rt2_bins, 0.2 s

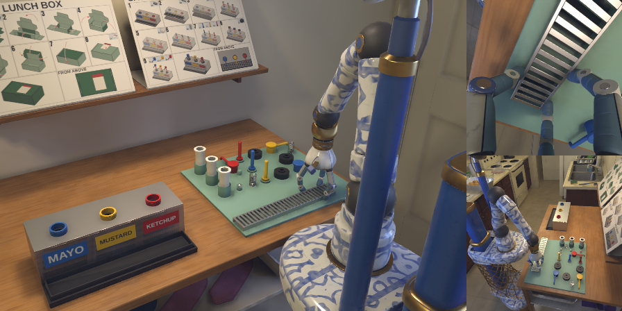R 356 -133 29, 0 0 -100, 100 0 0, 64, tips 0 -38 150, 32 25 149, -33 26 149. Base. Camera -503 747 790, 73 -49 -47, -54 -84 2

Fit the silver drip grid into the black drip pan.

0 128 129 138 128 128 128 166 128 128 128 128 128 128 128 128 128 128 128 128
